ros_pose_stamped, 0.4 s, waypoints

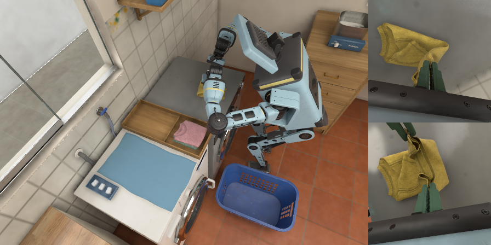R 493 -38 962, 26 34 -91, 97 -12 23, 3. L 489 78 963, 28 -30 -91, 95 19 23, 5. Base. Camera 250 1072 2023, 24 -53 -82, -95 -28 -10
right_pose: {position: {x: 0.4925, y: -0.0378, z: 0.9616}, orientation: {x: -0.718, y: -0.661, z: -0.214, w: 0.039}}
right_gripper: {position: 0.0034}
left_pose: {position: {x: 0.4888, y: 0.0785, z: 0.9634}, orientation: {x: 0.635, y: 0.743, z: -0.024, w: 0.209}}
left_gripper: {position: 0.0045}
base: {forward: 0.0000, left: 0.0000, turn_left: 0.000}

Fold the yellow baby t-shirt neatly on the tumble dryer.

right_pose: {position: {x: 0.4503, y: -0.0399, z: 0.9330}, orientation: {x: -0.675, y: -0.702, z: -0.227, w: 0.020}}
right_gripper: {position: 0.0036}
left_pose: {position: {x: 0.4469, y: 0.0781, z: 0.9345}, orientation: {x: 0.679, y: 0.700, z: -0.006, w: 0.219}}
left_gripper: {position: 0.0060}
base: {forward: -0.0001, left: 0.0000, turn_left: 0.000}
